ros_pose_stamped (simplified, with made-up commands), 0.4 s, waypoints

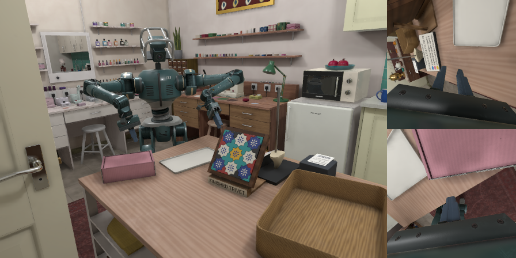R 538 -148 126, -4 24 -97, 15 -96 -24, 0. L 470 323 149, 65 24 -72, -73 -8 -68, 26. Base. Camera 1848 -4 557, -95 12 -29, 14 99 -4
right_pose: {position: {x: 0.5384, y: -0.1481, z: 0.1260}, orientation: {x: -0.990, y: -0.076, z: 0.011, w: 0.121}}
right_gripper: {position: 0.0000}
left_pose: {position: {x: 0.4697, y: 0.3228, z: 0.1490}, orientation: {x: -0.712, y: 0.595, z: -0.184, w: 0.325}}
left_gripper: {position: 0.0259}
base: {forward: 0.0000, left: 0.0000, turn_left: 0.000}

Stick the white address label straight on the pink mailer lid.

right_pose: {position: {x: 0.5385, y: -0.1483, z: 0.1259}, orientation: {x: -0.990, y: -0.076, z: 0.011, w: 0.121}}
left_pose: {position: {x: 0.4697, y: 0.3224, z: 0.1491}, orientation: {x: -0.712, y: 0.595, z: -0.184, w: 0.325}}
base: {forward: -0.0511, left: 0.0661, turn_left: -0.028}
